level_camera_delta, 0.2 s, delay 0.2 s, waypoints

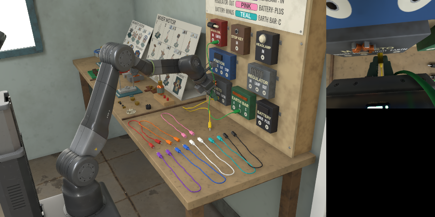R 204 638 1474, 50 83 23, 42 0 -91, 12. Base. Camera 1541, -3 42 91, 100 6 0

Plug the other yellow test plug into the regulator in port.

R501500501501500499514 B499500500
